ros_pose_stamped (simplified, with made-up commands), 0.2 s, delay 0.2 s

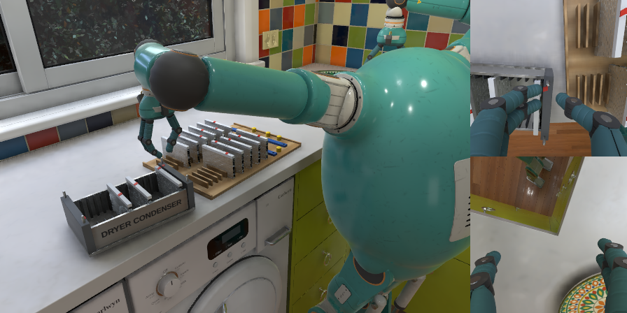R 310 -348 201, 1 1 -100, 84 54 1, 126, tips 0 -75 146, 12 74 147, -12 74 147. L 314 489 129, 0 0 -100, 14 -99 0, 18, tips 0 18 146, 12 -17 147, -12 -17 147. Base. Camera -514 767 525, 77 -46 -45, -52 -85 -3
right_pose: {position: {x: 0.3103, y: -0.3478, z: 0.2015}, orientation: {x: 0.479, y: 0.878, z: 0.005, w: 0.003}}
right_gripper: {position: 0.1261}
right_thumb: {thumb_x: 0.0000, thumb_y: -0.0749, thumb_z: 0.1456}
right_index: {index_x: 0.0115, index_y: 0.0736, index_z: 0.1467}
right_middle: {middle_x: -0.0115, middle_y: 0.0737, middle_z: 0.1467}
left_pose: {position: {x: 0.3143, y: 0.4891, z: 0.1286}, orientation: {x: -0.997, y: -0.071, z: 0.000, w: 0.002}}
left_gripper: {position: 0.0183}
left_thumb: {thumb_x: 0.0000, thumb_y: 0.0184, thumb_z: 0.1456}
left_index: {index_x: 0.0115, index_y: -0.0169, index_z: 0.1467}
left_middle: {middle_x: -0.0115, middle_y: -0.0171, middle_z: 0.1470}
base: {forward: 0.0000, left: 0.0000, turn_left: 0.000}

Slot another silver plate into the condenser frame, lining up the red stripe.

right_pose: {position: {x: 0.3111, y: -0.3478, z: 0.2011}, orientation: {x: 0.479, y: 0.878, z: 0.005, w: 0.002}}
left_pose: {position: {x: 0.4047, y: 0.4420, z: 0.1280}, orientation: {x: -0.994, y: -0.112, z: 0.001, w: 0.002}}
left_gripper: {position: 0.0186}
left_thumb: {thumb_x: 0.0000, thumb_y: 0.0181, thumb_z: 0.1455}
left_index: {index_x: 0.0115, index_y: -0.0166, index_z: 0.1467}
left_middle: {middle_x: -0.0115, middle_y: -0.0173, middle_z: 0.1470}
